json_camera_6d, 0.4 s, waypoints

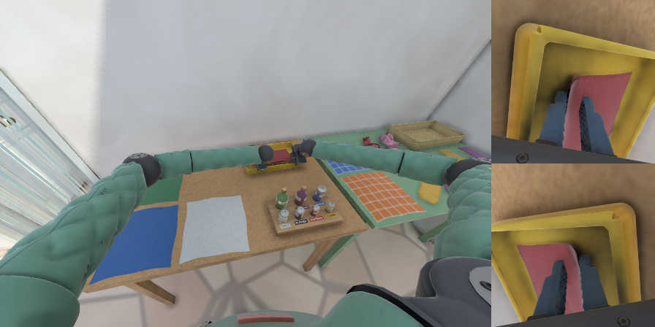R 288 -30 1011, -12 22 97, 17 97 -20, 16. L 69 1 979, -12 22 97, -17 -96 20, 16. Base. Head -12 42. Camera 693, 0 -74 -68
{"right": {"position": [0.288, -0.030, 1.011], "rotation": [0.979, -0.137, 0.149, 0.165, 0.966, -0.200], "gripper": 0.016}, "left": {"position": [0.069, 0.001, 0.979], "rotation": [-0.979, 0.139, -0.149, -0.167, -0.965, 0.203], "gripper": 0.016}, "base": [0.000, 0.000, 0.000], "head": [-0.210, 0.734]}

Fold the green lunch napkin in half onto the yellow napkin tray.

{"right": {"position": [0.295, -0.046, 0.946], "rotation": [0.979, -0.141, 0.145, 0.170, 0.963, -0.210], "gripper": 0.016}, "left": {"position": [0.076, -0.013, 0.914], "rotation": [-0.979, 0.139, -0.149, -0.168, -0.965, 0.201], "gripper": 0.016}, "base": [0.000, 0.000, 0.000], "head": [-0.210, 0.734]}
